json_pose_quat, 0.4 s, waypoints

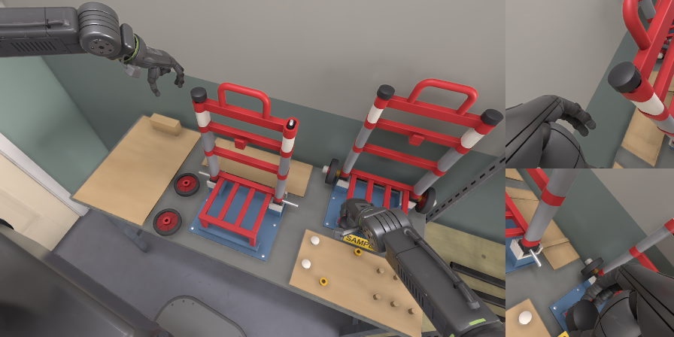R 519 -306 239, -3 -2 -100, 91 41 -3, 29, tips 13 16 104, 20 57 105, 5 58 105, -8 34 48, -18 34 43. L 547 223 445, 0 8 -100, -95 32 3, 47, tips 12 -10 105, 20 -69 105, 6 -69 105, -8 -34 55, -18 -33 50. Base. Camera 162 -223 890, 50 27 -83, 47 -88 0
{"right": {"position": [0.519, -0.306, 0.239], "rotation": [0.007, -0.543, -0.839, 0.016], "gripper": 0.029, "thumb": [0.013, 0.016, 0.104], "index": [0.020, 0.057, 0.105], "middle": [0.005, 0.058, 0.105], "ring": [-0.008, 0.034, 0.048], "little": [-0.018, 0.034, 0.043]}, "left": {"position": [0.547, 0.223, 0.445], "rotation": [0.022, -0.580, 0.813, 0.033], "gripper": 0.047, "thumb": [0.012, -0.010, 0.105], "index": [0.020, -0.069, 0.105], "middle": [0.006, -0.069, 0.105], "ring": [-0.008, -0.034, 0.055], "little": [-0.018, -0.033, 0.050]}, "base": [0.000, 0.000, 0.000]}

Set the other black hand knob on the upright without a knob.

{"right": {"position": [0.522, -0.246, 0.343], "rotation": [0.002, -0.380, -0.925, 0.019], "gripper": 0.014, "thumb": [0.014, 0.035, 0.100], "index": [0.019, 0.048, 0.103], "middle": [0.005, 0.049, 0.102], "ring": [-0.009, 0.036, 0.047], "little": [-0.018, 0.035, 0.043]}, "left": {"position": [0.553, 0.154, 0.504], "rotation": [0.007, -0.495, 0.869, 0.014], "thumb": [0.012, -0.009, 0.105]}}
